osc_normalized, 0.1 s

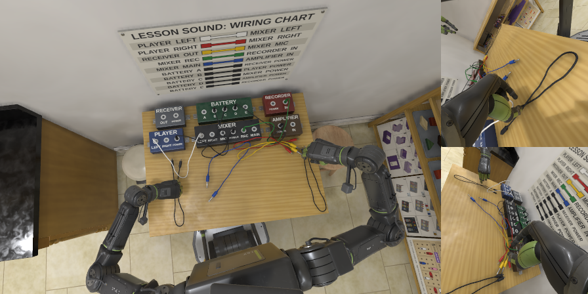R 338 -361 1077, 0 2 -100, 66 75 2, 5, tips 15 32 124, 16 61 125, 7 44 74, -10 40 66, -22 39 60. L 382 179 868, 25 -6 -97, 28 96 1, 7, tips 15 -31 124, 16 -62 125, 6 -44 74, -10 -40 66, -22 -39 60. Base. Camera 283 -8 1965, 21 -5 -98, -26 -96 0

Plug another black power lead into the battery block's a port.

[0.000, 0.000, 0.000, 0.000, 0.000, 0.000, 0.88, 0.000, 0.000, 0.000, 0.000, 0.000, 0.000, 0.000, 0.000, 0.000, 0.000, 0.000, 0.000, 0.000, 0.000, 0.000, -0.002, -0.004, -0.048, 0.000, 0.000, 0.000, 0.85, 0.000, 0.000, 0.000, 0.000, 0.000, 0.000, 0.000, 0.000, 0.000, 0.000, 0.000, 0.000, 0.000, 0.000, 0.000, 0.000, 0.000, 0.000]
